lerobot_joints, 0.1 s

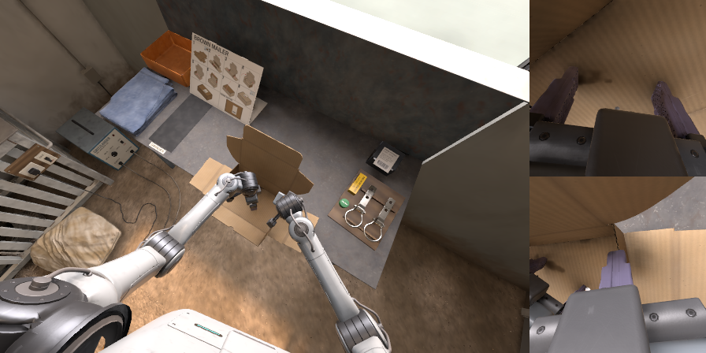R joints 10 7 -47 88 1 -74 59, 439 8 905, 32 6 -94, -17 -98 -12, 0. L joints 9 8 -18 71 -40 -74 1, 425 162 815, 0 0 -100, -83 -56 0, 92. Torso joints 622. Base. Camera 213 19 1730, 34 12 -93, 34 -94 0
{"right_j1.pos": 9.6, "right_j2.pos": 6.5, "right_j3.pos": -47.2, "right_j4.pos": 87.9, "right_j5.pos": 0.6, "right_j6.pos": -74.4, "right_j7.pos": 58.6, "right_grip.pos": 0, "left_j1.pos": 8.9, "left_j2.pos": 8.3, "left_j3.pos": -18.2, "left_j4.pos": 71.3, "left_j5.pos": -40.4, "left_j6.pos": -73.6, "left_j7.pos": 0.5, "left_grip.pos": 98, "t1.pos": 622.5, "forward.pos": 0.0, "left.pos": 0.0, "turn_left.pos": 0.0}

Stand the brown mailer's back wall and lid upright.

{"right_j1.pos": 9.9, "right_j2.pos": 8.3, "right_j3.pos": -52.0, "right_j4.pos": 88.3, "right_j5.pos": 3.9, "right_j6.pos": -73.9, "right_j7.pos": 60.4, "right_grip.pos": 0, "left_j1.pos": 9.2, "left_j2.pos": 8.7, "left_j3.pos": -19.5, "left_j4.pos": 70.0, "left_j5.pos": -39.2, "left_j6.pos": -72.1, "left_j7.pos": 0.4, "left_grip.pos": 98, "t1.pos": 621.6, "forward.pos": -0.1, "left.pos": 0.0, "turn_left.pos": 0.0}
